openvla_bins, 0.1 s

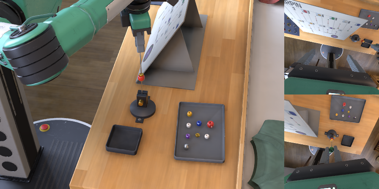R -6 -134 1286, 4 71 70, 18 68 -71, 16. L -6 -390 1381, 3 72 70, -16 69 -70, 110. Camera 1901, -3 -72 -70

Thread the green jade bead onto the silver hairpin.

128 131 130 128 128 128 27 128 128 128 128 128 128 255
